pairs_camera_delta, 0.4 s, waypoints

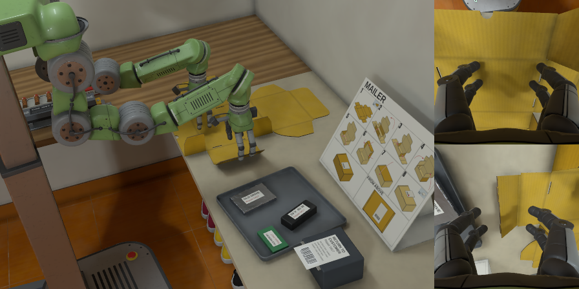R 72 0 1755, 5 70 71, -31 -66 68, 81, tips 18 -52 147, 18 45 147, -18 45 147, -18 -46 147. L -61 -98 2005, 3 82 58, -30 -54 78, 97, tips 19 59 147, 18 -54 147, -18 -54 147, -18 53 147. Base. Camera 1134, -10 -80 -59

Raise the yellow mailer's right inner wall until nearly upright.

R: position x=+3 y=+13 z=-1 rotation rx=+2.0 ry=-0.5 rz=+0.3 grip=-26 thumb thumb_x=+0 thumb_y=+14 thumb_z=+0 index index_x=+0 index_y=-12 index_z=+0 middle middle_x=+0 middle_y=-12 middle_z=+0 ring ring_x=+0 ring_y=+11 ring_z=+0 | L: position x=+1 y=+14 z=+10 rotation rx=+0.0 ry=+0.1 rz=-0.2 grip=-2 thumb thumb_x=+0 thumb_y=-3 thumb_z=-1 index index_x=+0 index_y=-2 index_z=-1 middle middle_x=+0 middle_y=-2 middle_z=-1 ring ring_x=+0 ring_y=+3 ring_z=-1 | base forward=+0 left=+0 turn_left=+0.0
